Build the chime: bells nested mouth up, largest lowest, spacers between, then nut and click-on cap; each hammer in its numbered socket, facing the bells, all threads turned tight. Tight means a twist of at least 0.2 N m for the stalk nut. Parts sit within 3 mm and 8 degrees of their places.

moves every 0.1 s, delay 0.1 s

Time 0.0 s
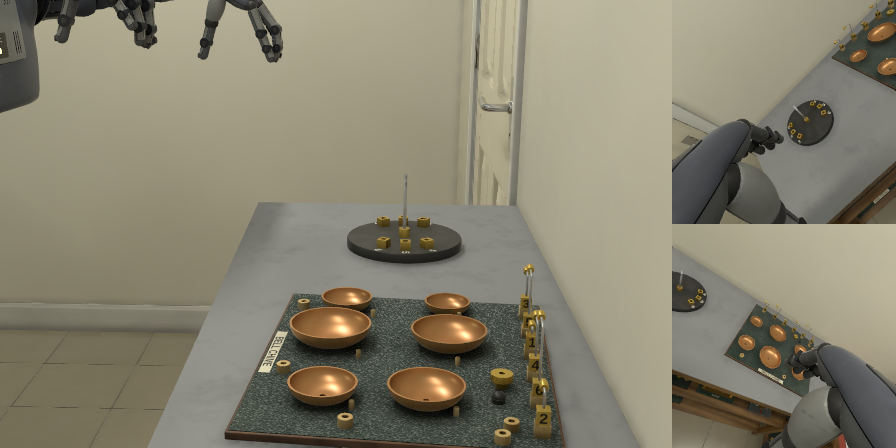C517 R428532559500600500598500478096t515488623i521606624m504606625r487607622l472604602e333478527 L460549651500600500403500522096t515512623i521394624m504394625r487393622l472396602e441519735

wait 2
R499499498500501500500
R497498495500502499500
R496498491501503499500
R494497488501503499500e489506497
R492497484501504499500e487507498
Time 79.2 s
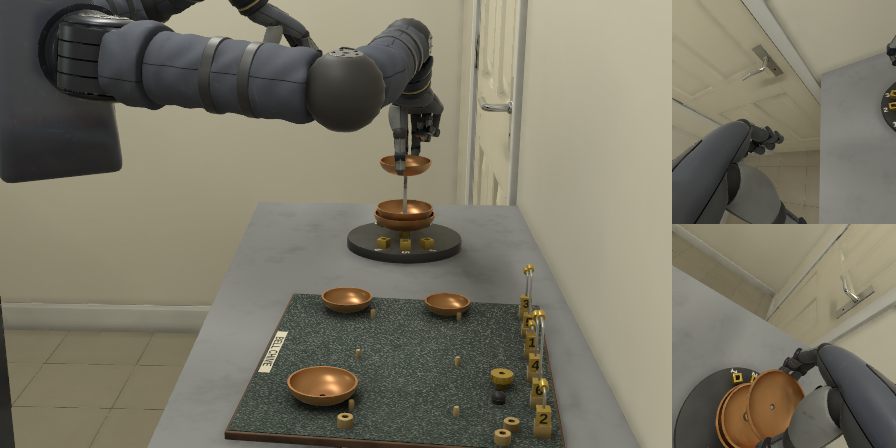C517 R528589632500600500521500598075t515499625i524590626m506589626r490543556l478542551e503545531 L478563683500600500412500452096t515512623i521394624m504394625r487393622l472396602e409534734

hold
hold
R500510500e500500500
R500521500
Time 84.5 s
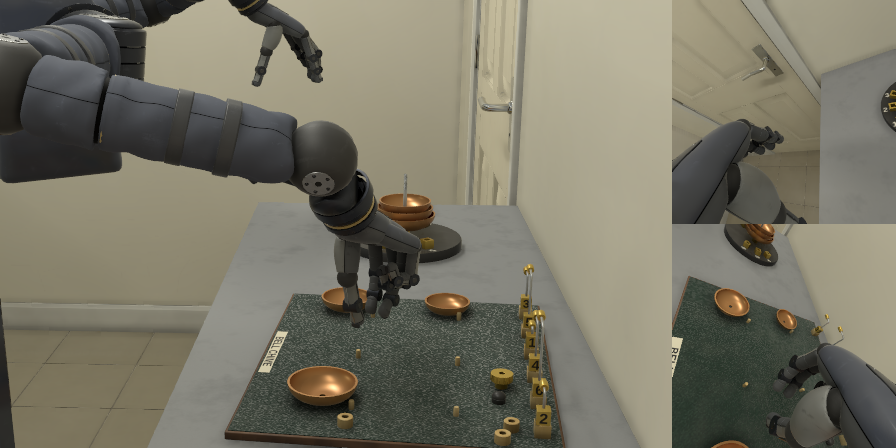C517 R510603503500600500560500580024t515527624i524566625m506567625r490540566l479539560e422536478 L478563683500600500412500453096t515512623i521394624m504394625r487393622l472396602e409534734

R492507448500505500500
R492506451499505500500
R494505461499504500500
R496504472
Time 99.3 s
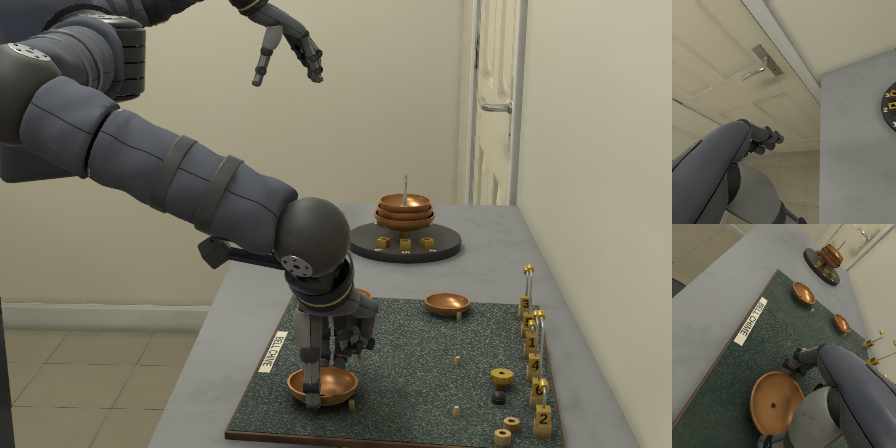C517 R498617490500600500521500598067t515505624i524586625m506587626r490540561l479539555e426538478 L478563683500600500412500452096t515512623i521394624m504394625r487393622l472396602e409534734

Rr500501497l500500498
R500494501
R500484503
R503479514r499501499l500501499
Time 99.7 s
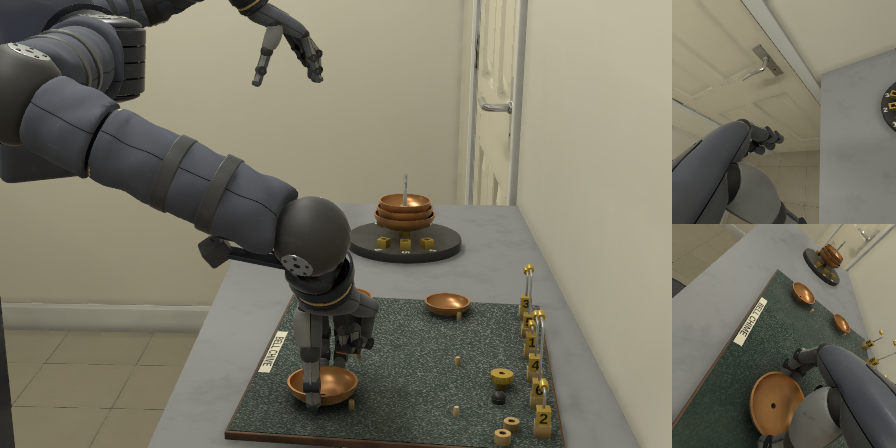C517 R498616490500600500521500598066t515505624i524586625m506587625r490540558l479539553e426538478 L478563683500600500412500452096t515512623i521394624m504394625r487393622l472396602e409534734

R507482531
R510486544
R511489549t501512500r500501499l500501499
R511489550
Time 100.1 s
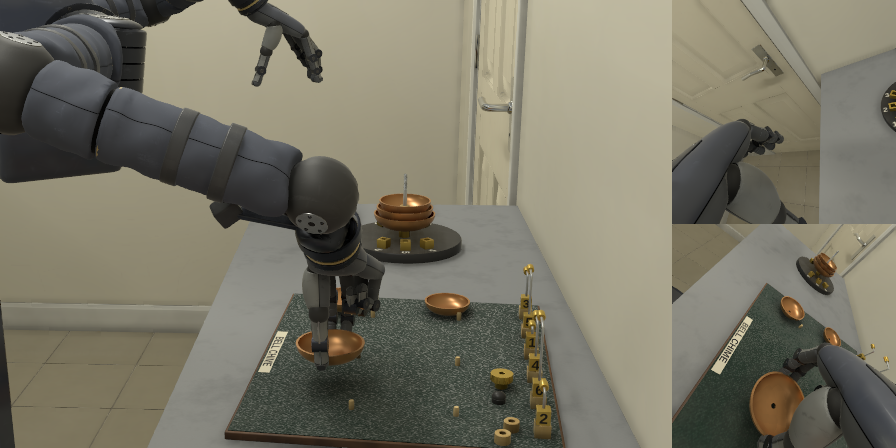C517 R500609501500600500521500598066t515505624i524586625m506587625r490541557l478540552e425535478 L478563683500600500412500452096t515512623i521394624m504394625r487393622l472396602e409534734

R511489550500500500500
R511489550
R512489551
R512489551
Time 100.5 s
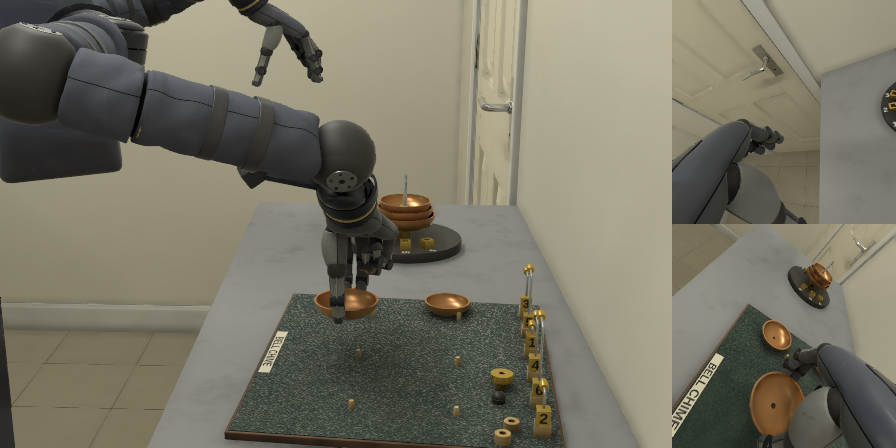C517 R505604523500600500521500598067t515505624i524586625m506587625r490542556l478541551e431533479 L478563683500600500412500452096t515512623i521394624m504394625r487393622l472396602e409534734

R512489550
R511489550
R511489550
R511489550
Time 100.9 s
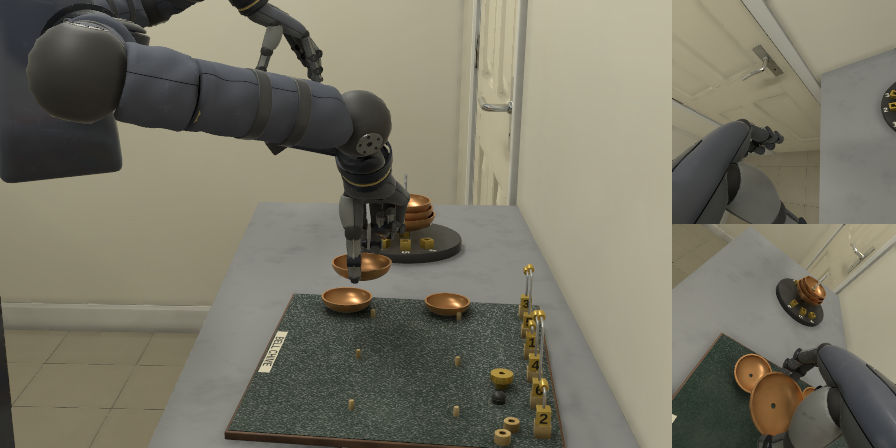C517 R510600544500600500521500598066t515505624i524586625m506587625r490542556l478541551e443533480 L478563683500600500412500452096t515512623i521394624m504394625r487393622l472396602e409534734

R511489550
R511489551
R511489551
R512489550
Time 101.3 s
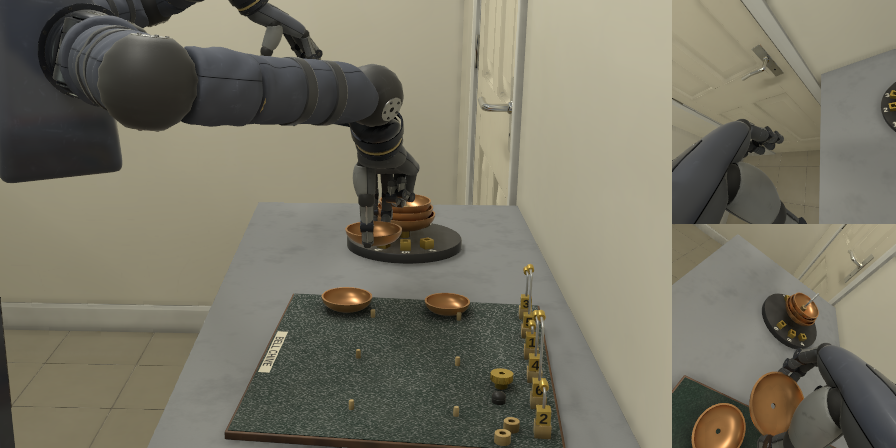C517 R514596566500600500521500598066t515505624i524586625m506587625r490542556l478541551e458537485 L478563683500600500412500452096t515512623i521394624m504394625r487393622l472396602e409534734

R512488550
R512488550
R511489550
R511489550e539504533
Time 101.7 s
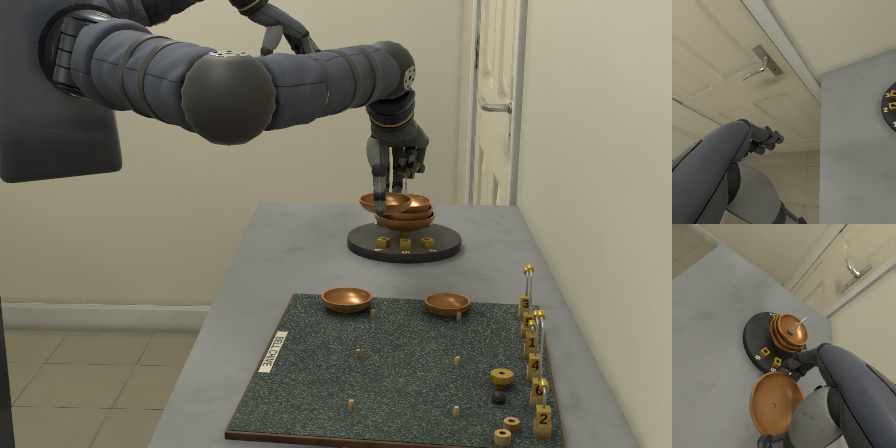C517 R519591587499600500521501598066t515505624i524586625m506587625r490542556l478541551e477542495 L478563683500600500412500452096t515512623i521394624m504394625r487393622l472396602e409534734

R511489550
R511490550
R511493551
R510496547
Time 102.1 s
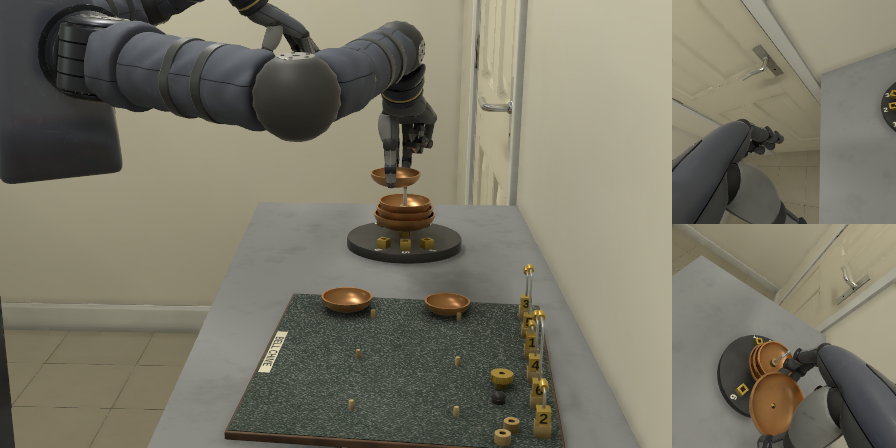C517 R523587609499600499521501598066t515505624i524586625m506587625r490542556l478541551e492544511 L478563683500600500412500452096t515512623i521394624m504394625r487393622l472396602e409534734

R509500540
R507503532
R505503525
R503502517
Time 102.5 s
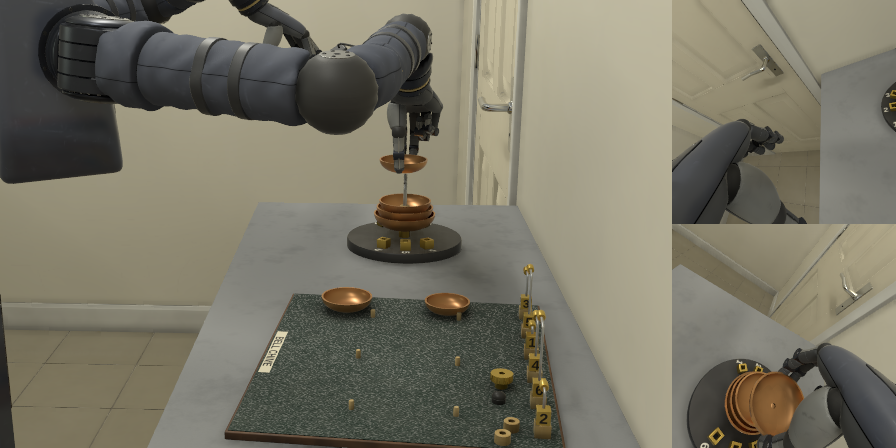C517 R527587627499600499521501598066t515505624i524586625m506587625r490542556l478541551e502545527 L478563683500600500412500452096t515512623i521394624m504394625r487393622l472396602e409534734

hold
R500500501
hold
hold
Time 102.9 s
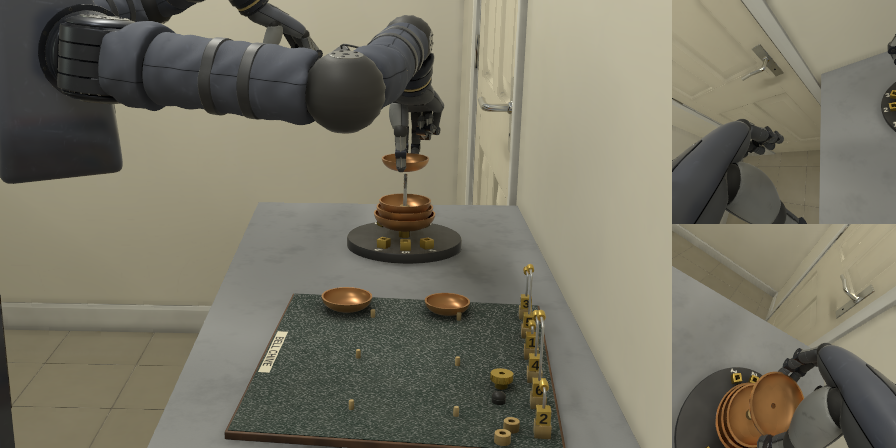C517 R528587631500600500521500598066t515505624i524586625m506587625r490542556l478541551e503546531 L478563683500600500412500452096t515512623i521394624m504394625r487393622l472396602e409534734

R500502500
R501505500
R501506500
R500505500
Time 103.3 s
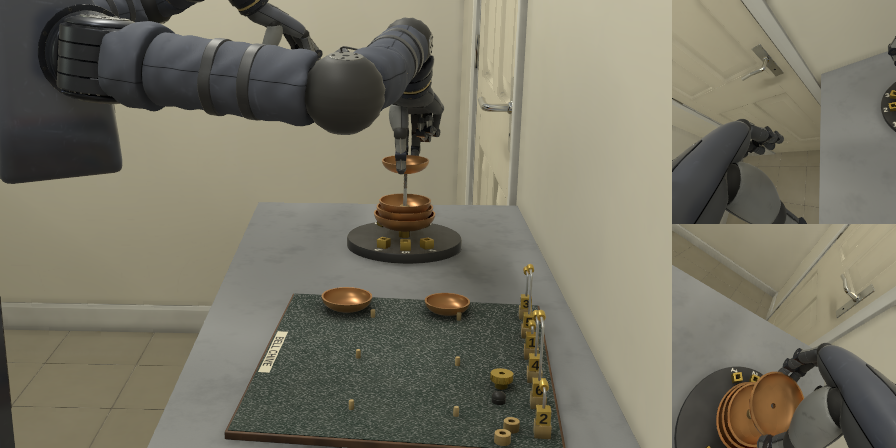C517 R528589631500600500521500598066t515505624i524586625m506587625r490542556l478541551e503546531 L478563683500600500412500452096t515512623i521394624m504394625r487393622l472396602e409534734

R499503500t499512500r500501500l500501500
hold
hold
R500508500
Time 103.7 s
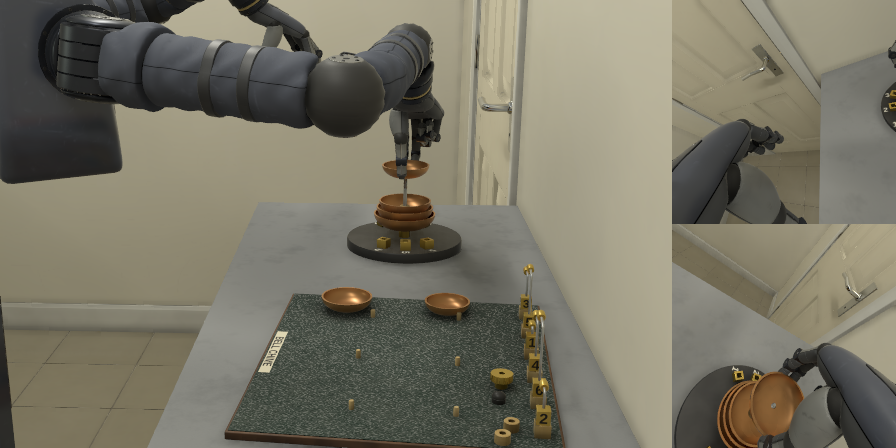C517 R528590631500600500521500598067t515505624i524586625m506587625r490542556l478542551e503547531 L478563683500600500412500452096t515512623i521394624m504394625r487393622l472396602e409534734

R500516500
R500521499
R500521500e499505499
R500518500
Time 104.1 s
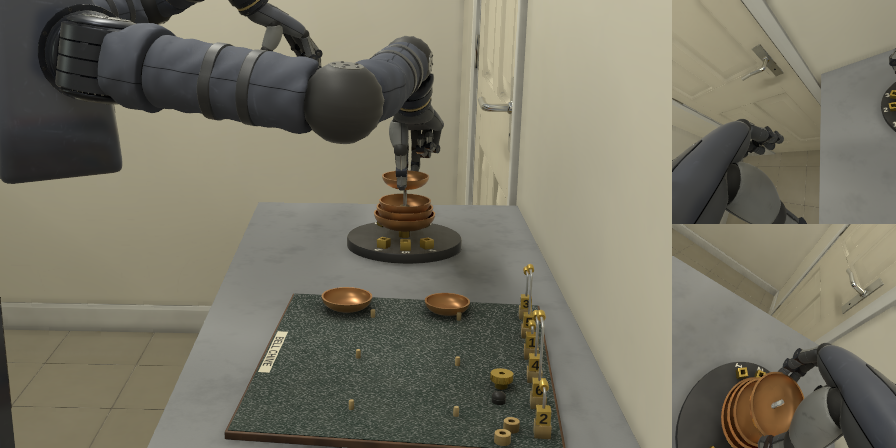C517 R528596631500600500521500598066t514505624i524586625m506587625r490543556l478542551e503549531 L478563683500600500412500452096t515512623i521394624m504394625r487393622l472396602e409534734

R499512500
Rt501512500
R500501500
hold
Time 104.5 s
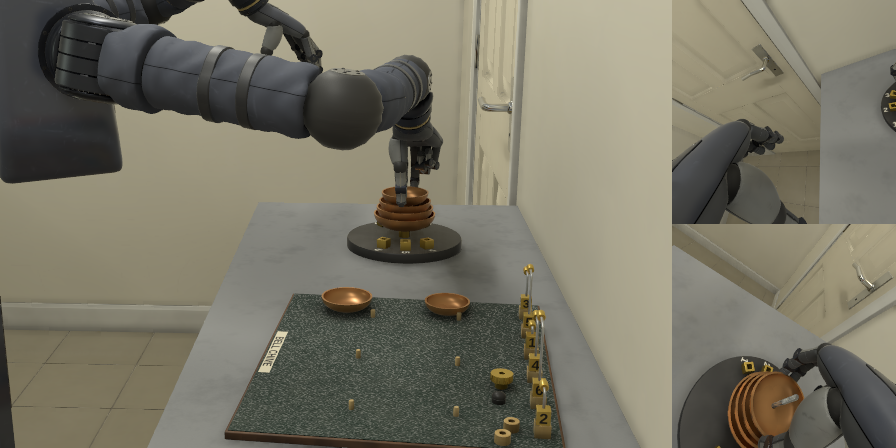C517 R528602631500600500521500598066t514505624i524586625m506587625r490543556l478542551e503551531 L478563683500600500412500452096t515512623i521394624m504394625r487393622l472396602e409534734

hold
Rt501509500i499495500m500495500
R500498500t500503500i500498500m500498500
Rt500499500i500501500m500501500
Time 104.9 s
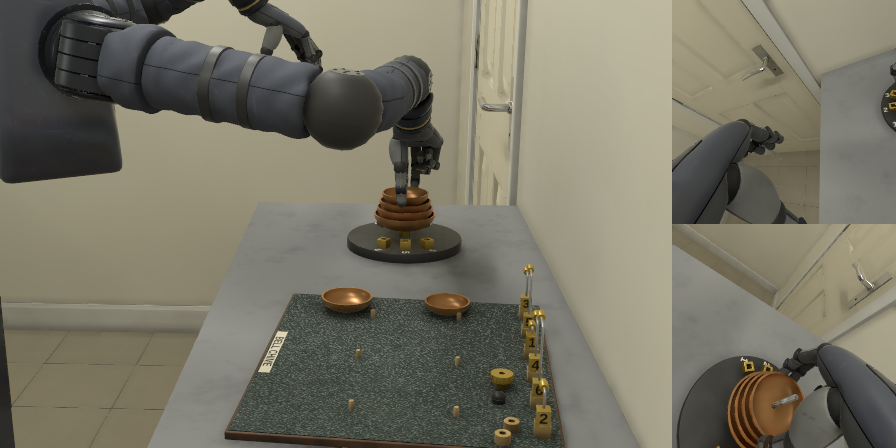C517 R528602631500600500521500598067t515505624i524586625m506587625r490543556l478542551e503551531 L478563683500600500412500452096t515512623i521394624m504394625r487393622l472396602e409534734

R499497500t500498500i500502500m500502500
R499495499t500497500i500503500m500503500
R500493499t500496500i500504500m500504500
R500492500t500496500i500507500m500506500r500499502l501498502
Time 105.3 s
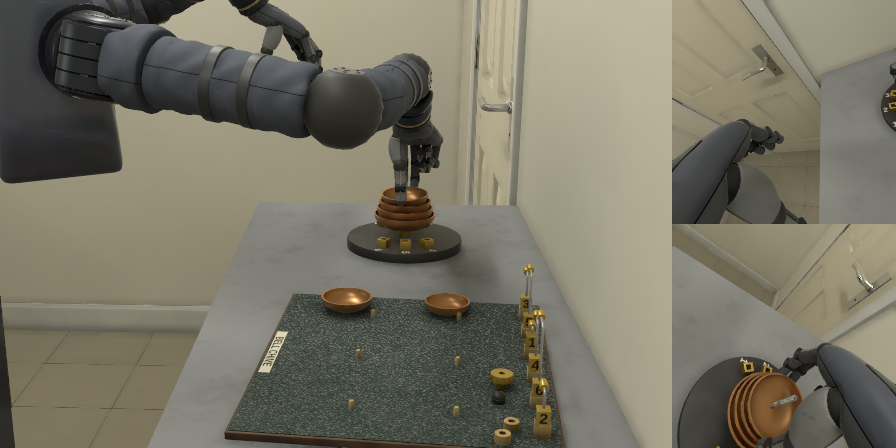C517 R528601631500600500521500598072t515502624i524589625m506589625r490543556l478542551e503550531 L478563683500600500412500452096t515512623i521394624m504394625r487393622l472396602e409534734

R500491500r500498506l501497504
R500494500r500500505l500499504
Rr500499503l500499502
Rr500500502l500500502
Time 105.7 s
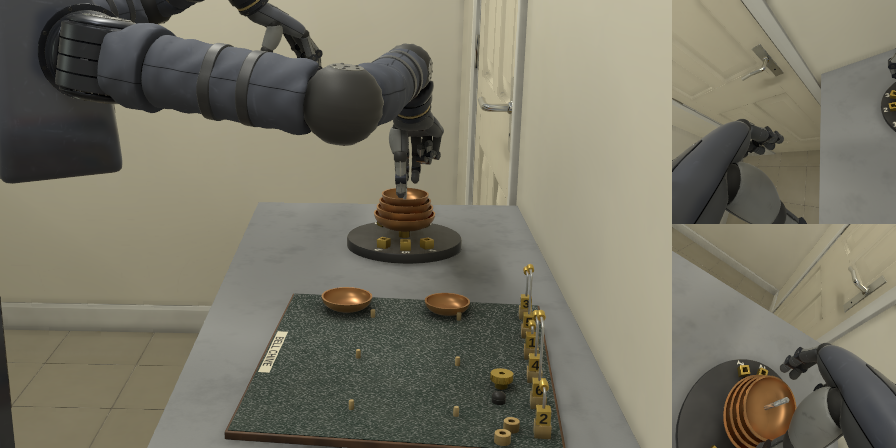C517 R528597631500600500521500598082t515498624i524595625m506595625r490541561l478540555e503549531 L478563683500600500412500452096t515512623i521394624m504394625r487393622l472396602e409534734

Rr500500502
R499498500t500505500i500496500m500496500r500499504l501500504
R499488500t500512500i500488500m500488500
R500477498t500512500i500488500m500488500
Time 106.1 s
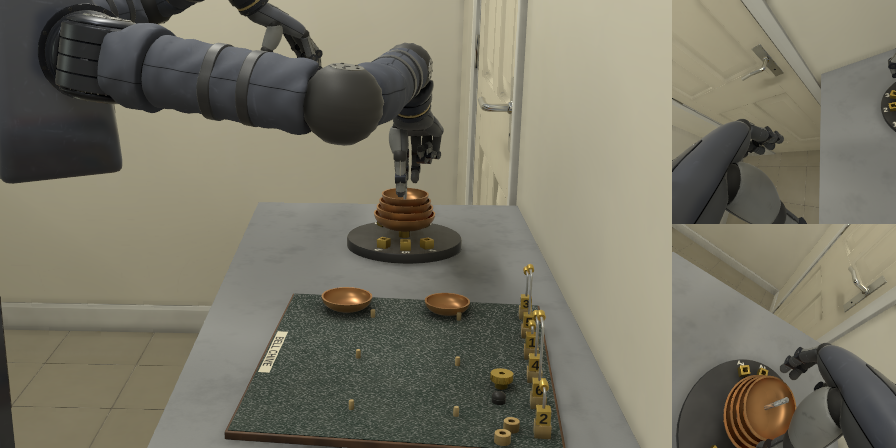C517 R528597631500600500521500598077t515501624i524593625m506592625r490540565l479539558e503549531 L478563683500600500412500452096t515512623i521394624m504394625r487393622l472396602e409534734

R499472487500504500500t500512500i500488500m500488500
R497474473500509500500t500511500i500488500m500488500
R496484458500513500500t500510500i500488500m500488500
R495494449500515500500t500509500i500488500m500489500
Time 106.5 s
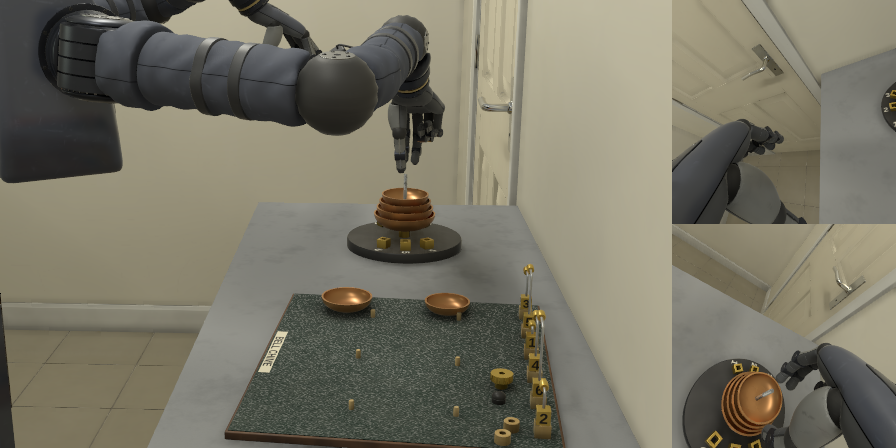C517 R527586624500600500530500596044t515516624i524576625m506575626r490540566l479539560e501545526 L478563683500600500412500452096t515512623i521394624m504394625r487393622l472396602e409534734

R494500446500516500500t500509500i500495500m500494500
R494500447500516500500t500499500m500499500
R495499447500516500500t501504499i499496499m500496499r500501499l500500499
R495499447500516501500t500503500i500498500m500498500r500501500l500499500
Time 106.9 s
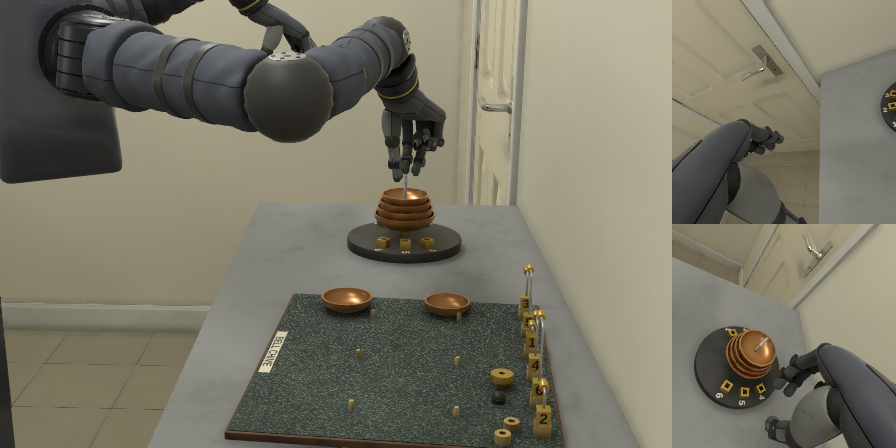C517 R526585601500600500551499586031t515523624i524568625m506568626r490540566l479539559e489543507 L478563683500600500412500453096t515512623i521394624m504394625r487393622l472396602e409534734

R494500447500516501500t500503500i500499500m500498500
R494500447499516500500t500507499i500497500m500497499r500500499l500500499
R495500446499516500500t500501500i500501500m500501500r500499500l500501500
R495500446500516500500i500501500r500500501
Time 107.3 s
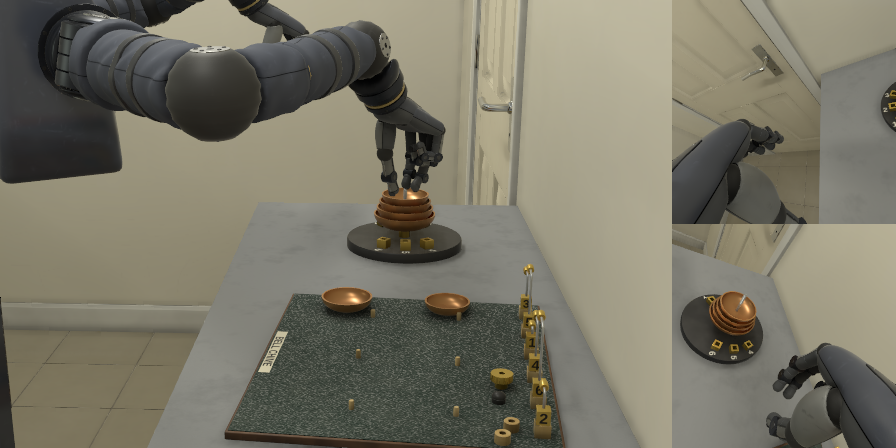C517 R524585578500600500570500571021t515529624i524565625m506564625r490540565l479539559e471540491 L478563683500600500412500453096t515512623i521394624m504394625r487393622l472396602e409534734

R496501447500515500500l500500501e455495480
R498502447500516501500
R501504447500516501500
R502506446499516500500
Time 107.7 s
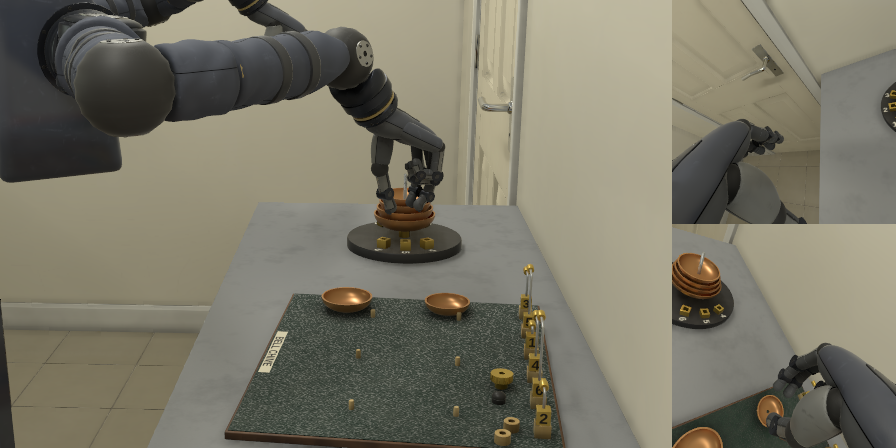C517 R523586555500600501585500553024t515527624i524566625m506567625r490541566l478539560e451537482 L478563683500600500412500453096t515512623i521394624m504394625r487393622l472396602e409533734

R504507447499516500500
R506509448500516500500
R509511449500515500500e481500498
R511512449499515500500
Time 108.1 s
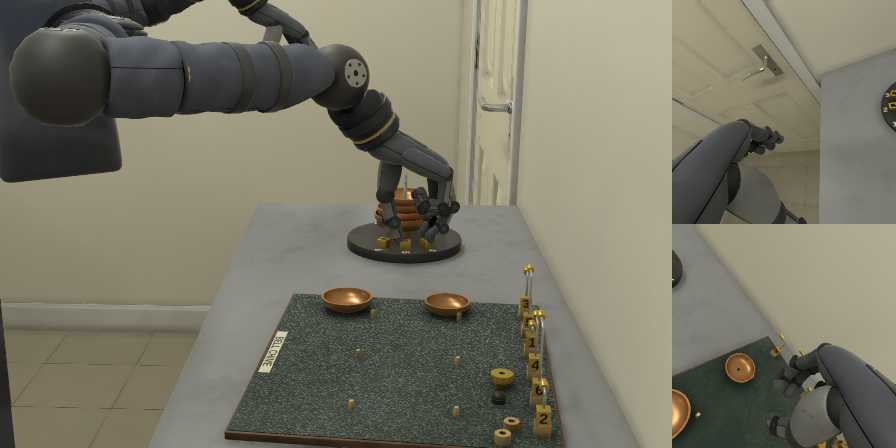C517 R525589532500600501595500531024t515527624i524566625m506567625r490541566l478539560e437534479 L478563683500600500412500452096t515512623i521394624m504394625r487393622l472396602e409534734

R511513449499515500500
R511513449500515500500
R511513449500515500500e497500500
R511513449499515500500e501504500
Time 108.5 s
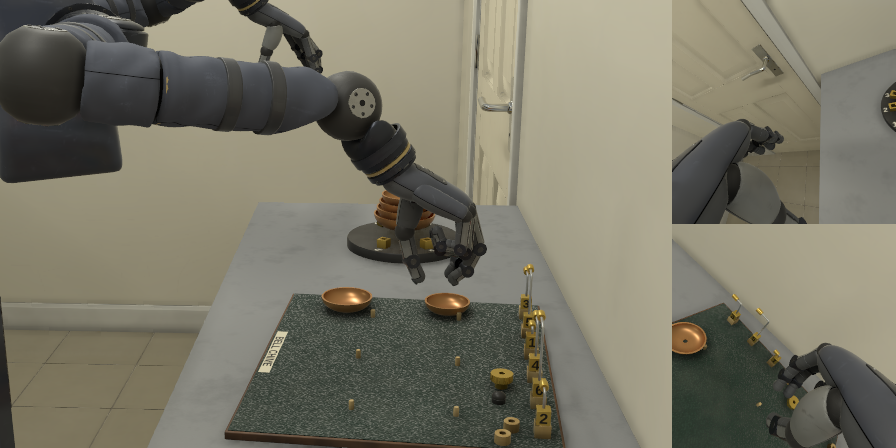C517 R530595511500600501600500510024t515527624i524566625m506567625r490541566l478539560e433534479 L478563683500600500412500452096t515512623i521394624m504394625r487393622l472396602e409534734

R512513450499515500500
R512512450500515500500
R511513449500515500500
R512513450499515499500
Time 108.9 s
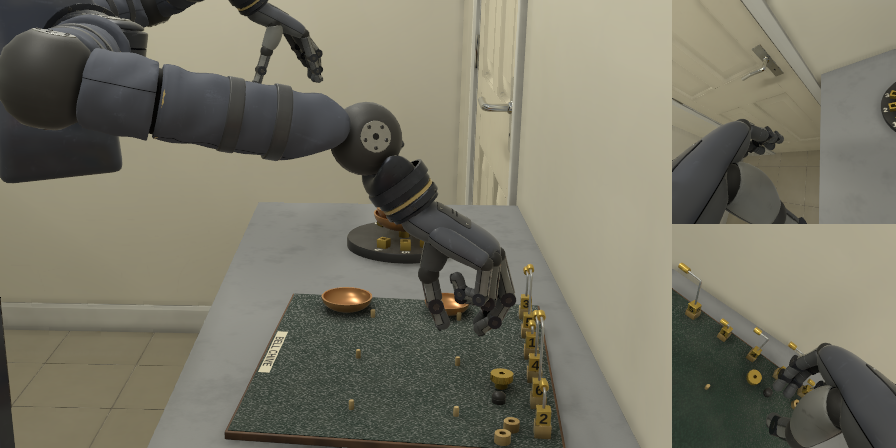C517 R535600489499600501599501487024t515527624i524566625m506567625r490541566l478539560e434535479 L478563683500600500412500452096t515512623i521394624m504394625r487393622l472396602e409534734

R511513451499515499500
R511511454499514500500e514507501
R508509463500511500500e512505502
R506506475500508500500e511502502
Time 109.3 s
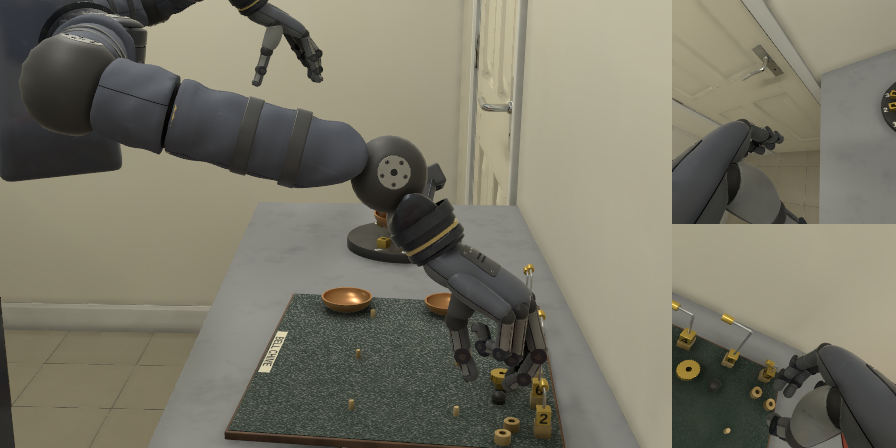C517 R541605469500600500594500467024t515527624i524566625m506567625r490541566l478539560e439536479 L478563683500600500412500452096t515512623i521394624m504394625r487393622l472396602e409533734

R502504486499504500500e505501501
Re502501500
hold
hold
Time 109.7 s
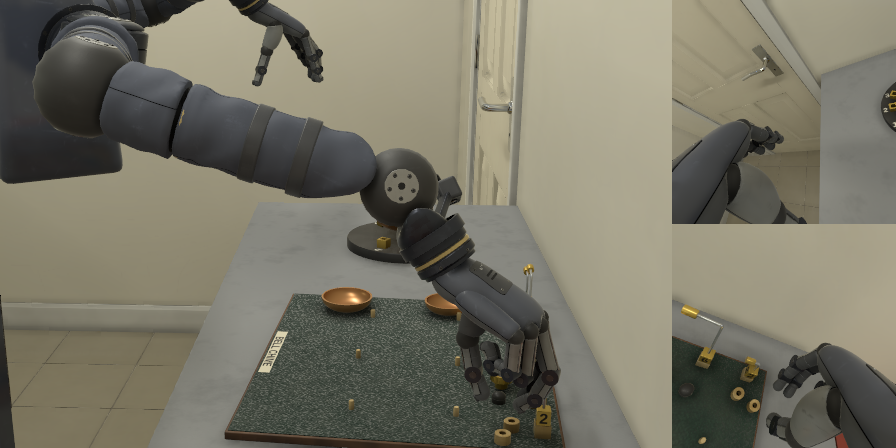C517 R542607464500600500593500462024t515527624i524566625m506567625r490541566l478539560e442537480 L478563683500600500412500453096t515512623i521394624m504394625r487393622l472396602e409534734

R502507504
R503514506
R503520507
R502521505
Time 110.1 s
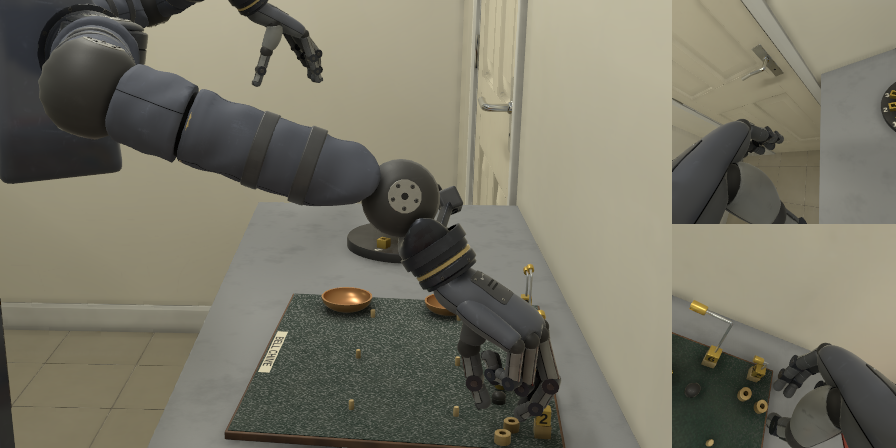C517 R542611465500600500593500462024t515527624i524566625m506567625r490541566l478539560e443537480 L478563683500600500412500452096t515512623i521394624m504394625r487393622l472396602e409534734

R501518503
R500514501
hold
R500502500
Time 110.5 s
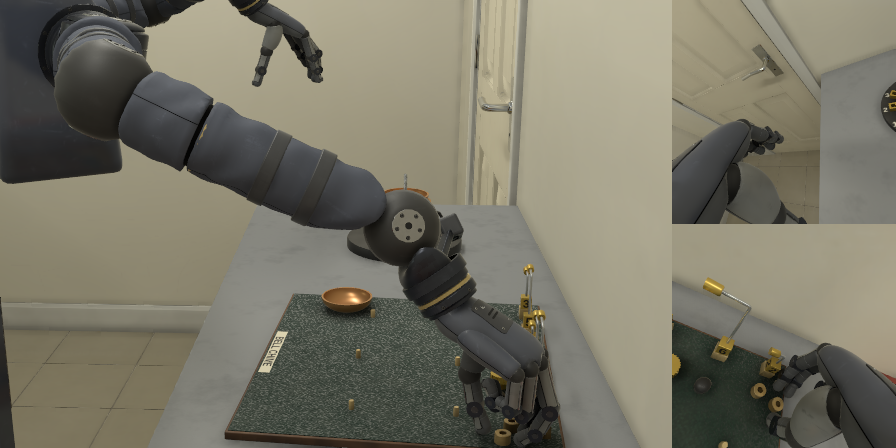C517 R543618466500600500593500462024t515527624i524566625m506567625r490541566l478539560e447537481 L478563683500600500412500452096t515512623i521394624m504394625r487393622l472396602e409534734

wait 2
Rt500504500i500496500m500496500
Rt500505500m500495500
Rt500505500i500495500m500495500
Rt500504500i500495500m500495500
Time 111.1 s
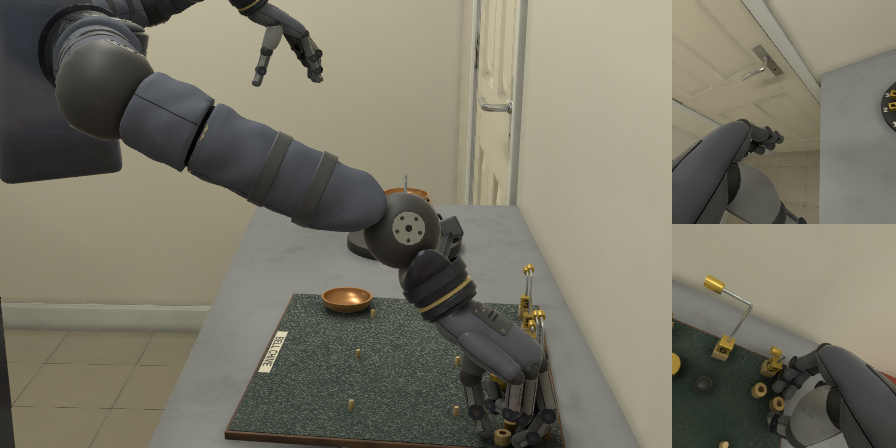C517 R543618466500600500593500462018t515530624i524563625m506563625r490541566l478539560e447537481 L478563683500600500412500452096t515512623i521394624m504394625r487393622l472396602e409534734

Rt500504500i500495500m500495500
Rt500504500i500495500m500495500
Rt500499500i500495500m500499500
Rt500503499i500499499m500498499
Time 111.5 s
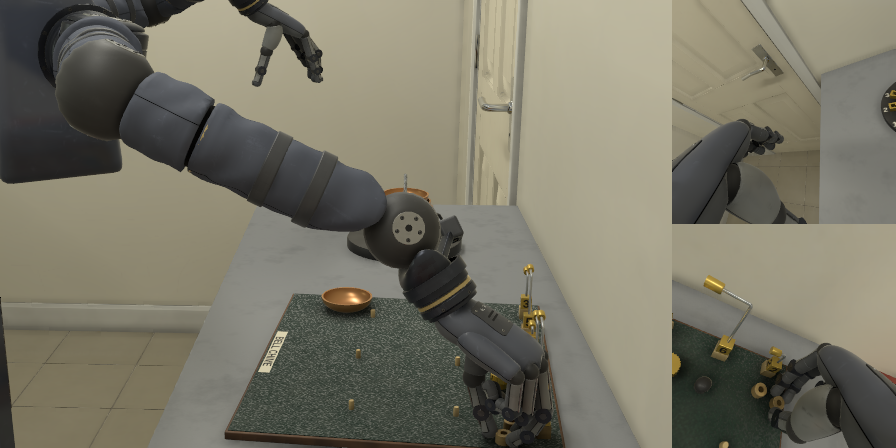C517 R543618466500600500593500462010t515534625i524558626m506558626r490541566l478539560e447537481 L478563683500600500412500452096t515512623i521394624m504394625r487393622l472396602e409534734

Rt501508498i499498499m500497498r500500497l501500498
Rt501507498i499500499
Ri499498499r500500497l501500497
Rr500500497
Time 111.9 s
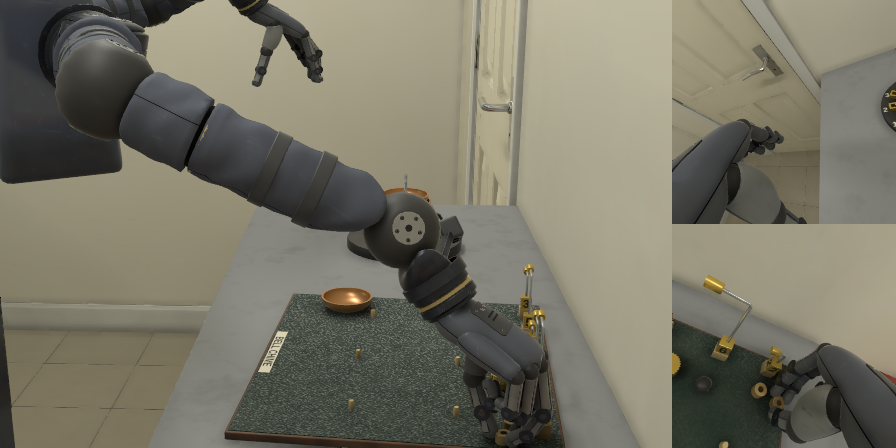C517 R543618466500600500593500462008t515535624i524558625m507558625r490541564l479539558e447537481 L478563683500600500412500452096t515512623i521394624m504394625r487393622l472396602e409534734

Rt500505499r500500497l500500498
Rl500501498
Rr500501498
R500498501t500506498l500501498
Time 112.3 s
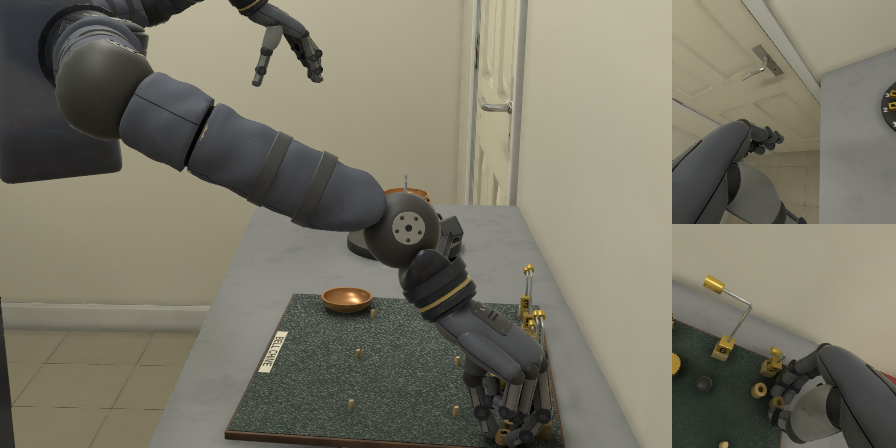C517 R543618466500600500593500462008t515534624i524558625m507558625r490540561l479540555e447537481 L478563683500600500412500452096t515512623i521394624m504394625r487393622l472396602e409534734

R500489503
R499481508i500497499r499501499
R497482524500499500500
R496487541500498500500m499496499e491499498
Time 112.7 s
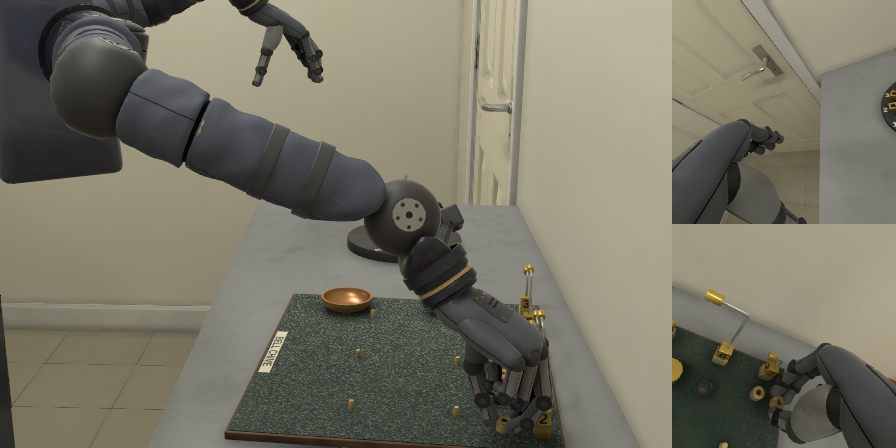C517 R543614468500600500593500462008t515535624i524558625m507558625r490542560l479541554e445537480 L478563683500600500412500452096t515512623i521394624m504394625r487393622l472396602e409534734

R497490551500497500500r500500499e495500499
R497490554t500507498i499497499l500500499e499500500
R496491554500498500500e501501500
R496491554500497500500r500501499e506504501
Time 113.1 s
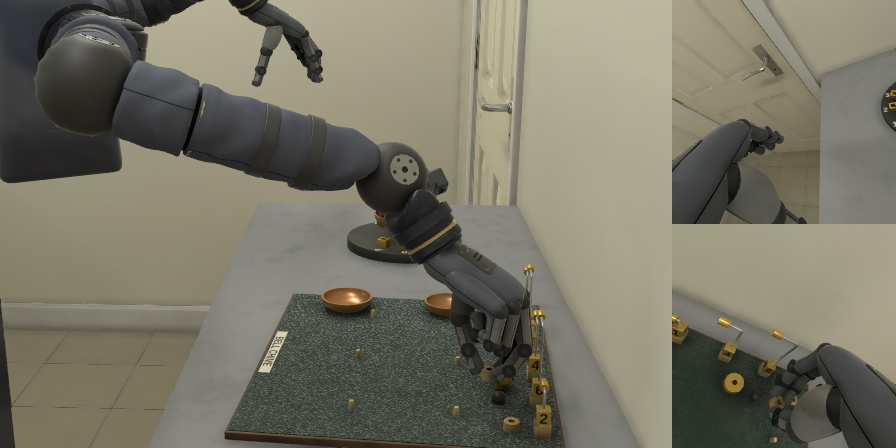C517 R541609487500600500594500465007t515535624i524557625m506557626r490542559l478541553e443536480 L478563683500600500412500452096t515512623i521394624m504394625r487393622l472396602e409534734

R496491554501497500500
R496492554501497501500
R496491554500497501500
R496491554500497500500
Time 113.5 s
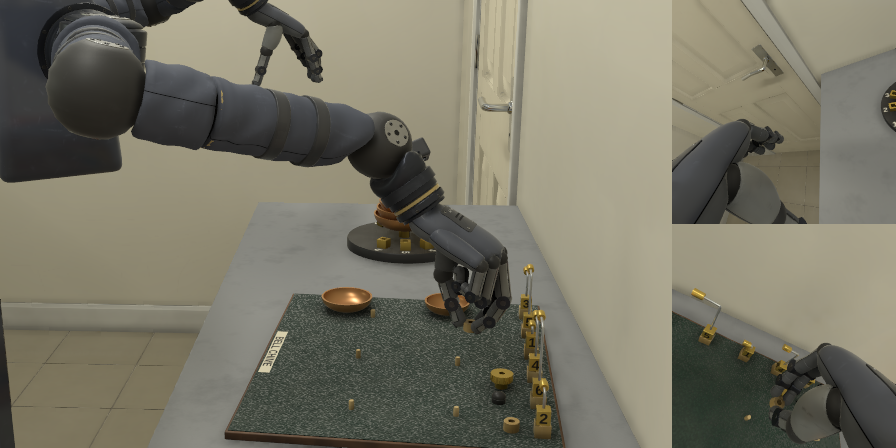C517 R539605510500600500595500469007t515535624i524557625m506557626r490543558l478541553e446537481 L478563683500600500412500452096t515512623i521394624m504394625r487393622l472396602e409534734

R496491553
R496491553501498500500
R496491554500497500500
R496491554500497501500
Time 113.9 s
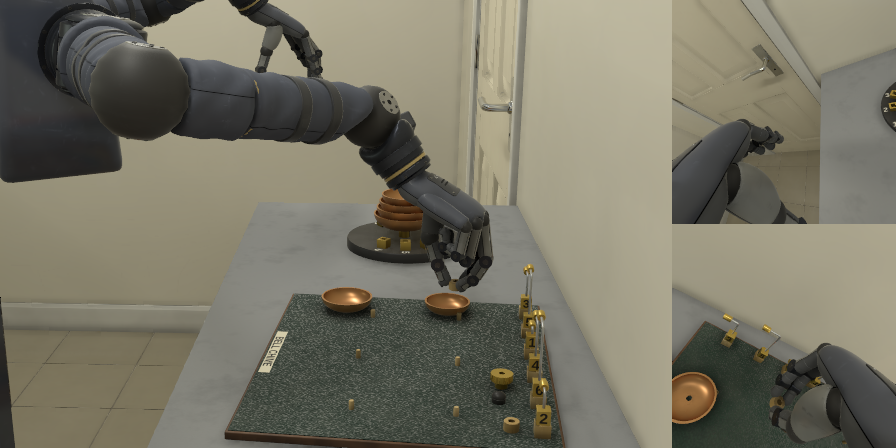C517 R537601533500600500596500472007t515535624i524558625m506557626r490543558l478541553e456538484 L478563683500600500412500452096t515512623i521394624m504394625r487393622l472396602e409534734

R496492554500497501500
R496491554500497500500
R496491554500497500500
R496491553501497500500
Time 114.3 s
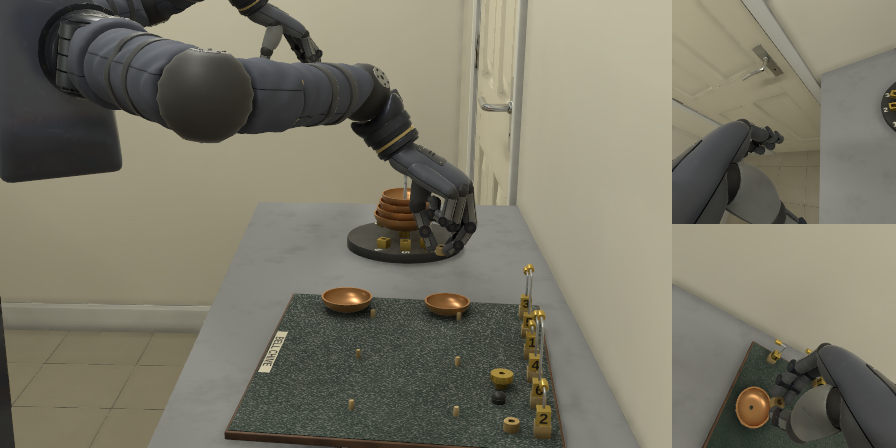C517 R535598556500600500597500476007t515535624i524558625m506557626r490543558l478541553e471540491 L478563683500600500412500452096t515512623i521394624m504394625r487393622l472396602e409534734

R496491553e540501533
R496491554500498500500
R497491554500497500500
R496491554500497500500
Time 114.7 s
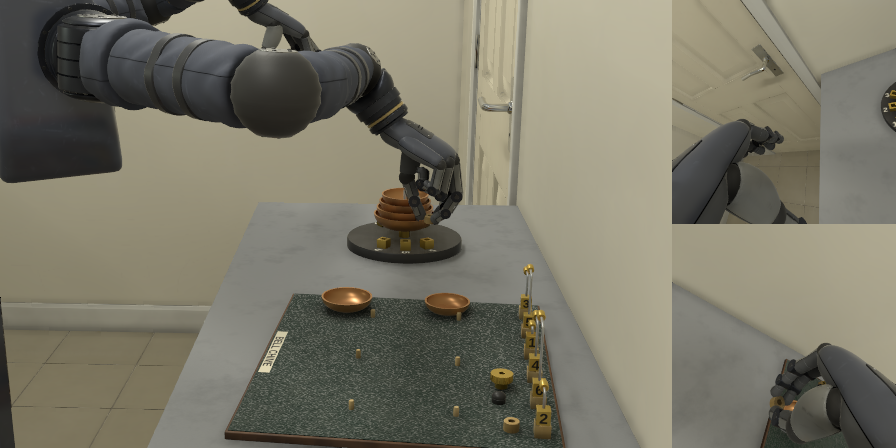C517 R533594579500600500598500480007t515535624i524558625m506557626r490543558l478541553e488541505 L478563683500600500412500452096t515512623i521394624m504394625r487393622l472396602e409534734

R496491553500497500500
R496491553500497500500t499506498i499496499r500500499e528496548
R496491553500497500500
R496491554
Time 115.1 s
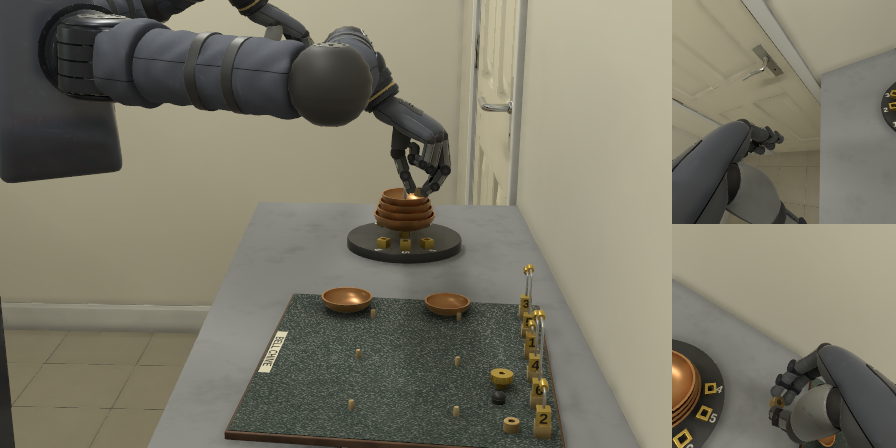C517 R531590602500600500599500484007t515535624i524558625m506557626r490543558l478541552e501541525 L478563683500600500412500452096t515512623i521394624m504394625r487393622l472396602e409534734

R496494553500498500500
R496497549500498500500
R496501539e508498537
R497504527
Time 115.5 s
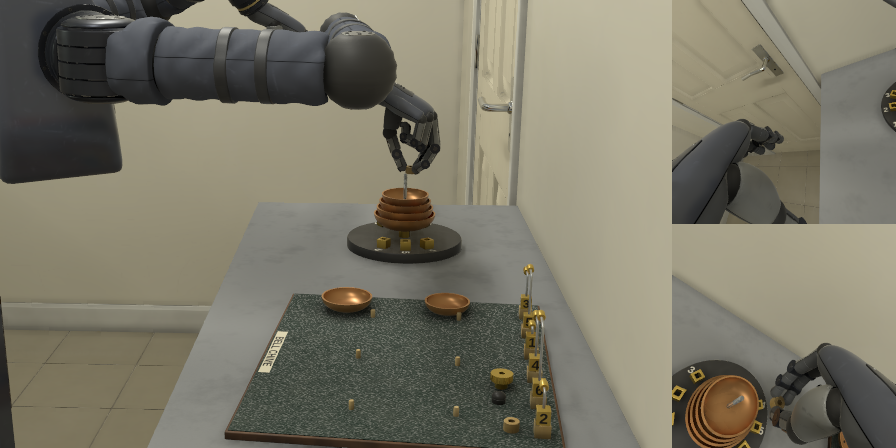C517 R529588624500600499599500487007t514535624i524557625m506557626r490542557l478541552e508541547 L478563683500600500412500452096t515512623i521394624m504394625r487393622l472396602e409534734

R499503513
hold
R500500499501500500500
hold
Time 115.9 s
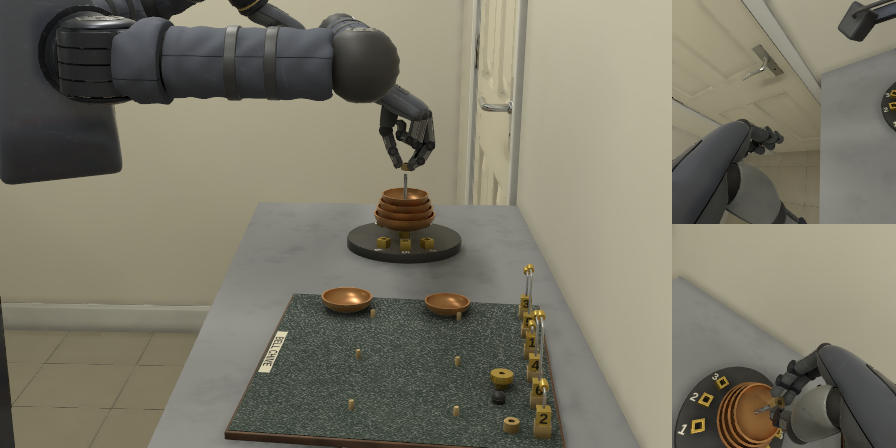C517 R528589631500600499599500487007t514535624i524557625m506557626r490542557l478541552e509541554 L478563683500600500412500452096t515512623i521394624m504394625r487393622l472396602e409534734

R500500500
R499502500
R499505500
R499506500
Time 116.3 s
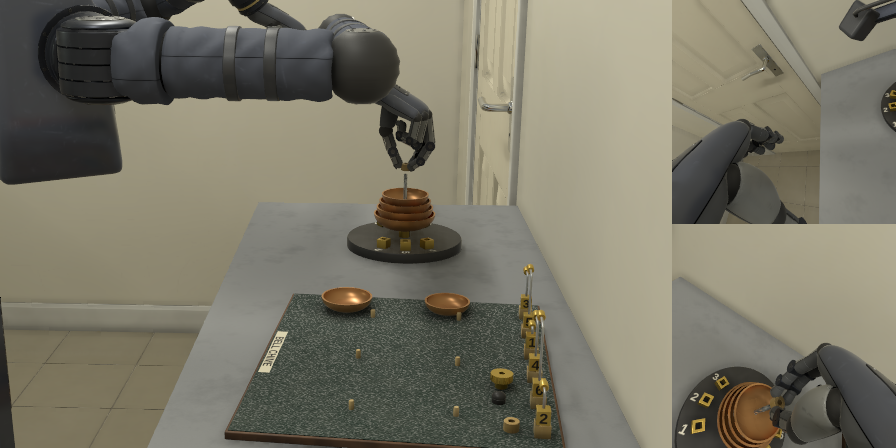C517 R528589631500600500599500487007t514535624i524557625m506557626r490542557l478541552e509541554 L478563683500600500412500453096t515512623i521394624m504394625r487393622l472396602e409534734

R500506500
hold
hold
hold
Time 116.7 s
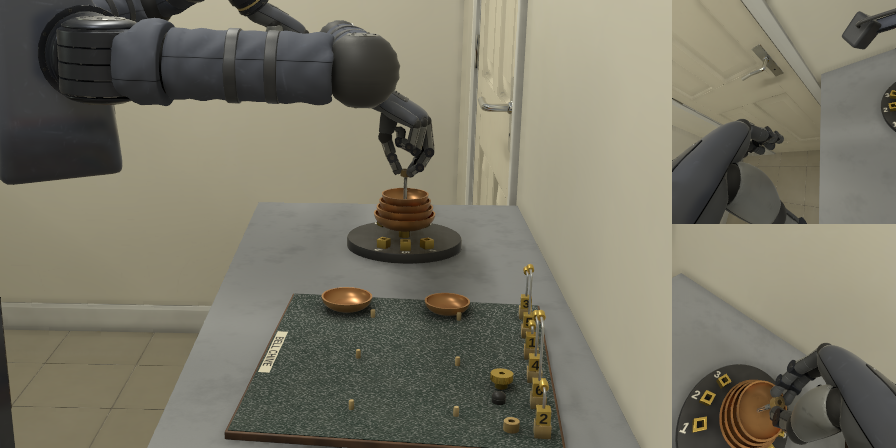C517 R528591631500600500599500487007t514535624i524557625m506557626r490542557l478541552e509542554 L478563683500600500412500452096t515512623i521394624m504394625r487393622l472396602e409534734

R499507500
R499515500
R500521500
R500521500t501506499m501496498
